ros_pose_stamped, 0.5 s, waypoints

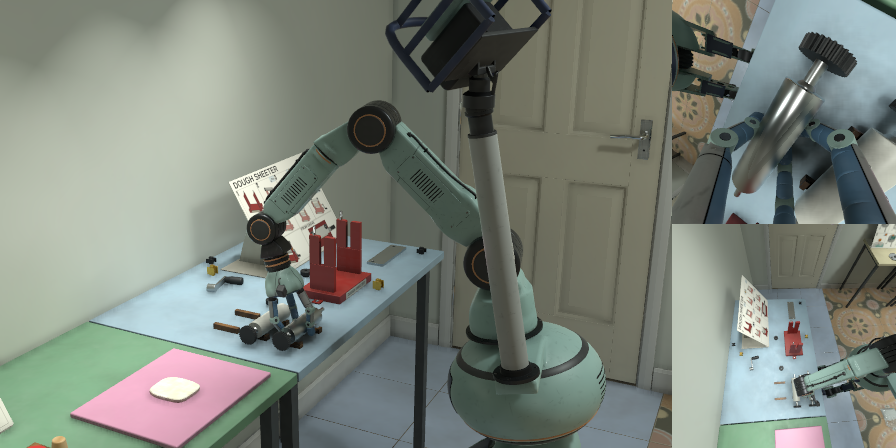R 402 37 24, -29 5 -95, 94 -16 -30, 32, tips 0 -34 154, 17 10 147, -16 10 146. Base. Camera -243 1690 835, 30 -91 -30, -95 -31 -1
pose: {position: {x: 0.4022, y: 0.0371, z: 0.0244}, orientation: {x: -0.756, y: -0.637, z: 0.098, w: 0.115}}
gripper: {position: 0.0323}
thumb: {thumb_x: 0.0000, thumb_y: -0.0343, thumb_z: 0.1539}
index: {index_x: 0.0165, index_y: 0.0102, index_z: 0.1475}
middle: {middle_x: -0.0156, middle_y: 0.0103, middle_z: 0.1464}
base: {forward: 0.0000, left: 0.0000, turn_left: 0.000}

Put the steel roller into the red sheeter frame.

pose: {position: {x: 0.4067, y: -0.0029, z: 0.1069}, orientation: {x: -0.753, y: -0.640, z: 0.099, w: 0.115}}
gripper: {position: 0.0170}
thumb: {thumb_x: 0.0000, thumb_y: -0.0208, thumb_z: 0.1515}
index: {index_x: 0.0100, index_y: -0.0030, index_z: 0.1419}
middle: {middle_x: -0.0115, middle_y: -0.0037, middle_z: 0.1442}
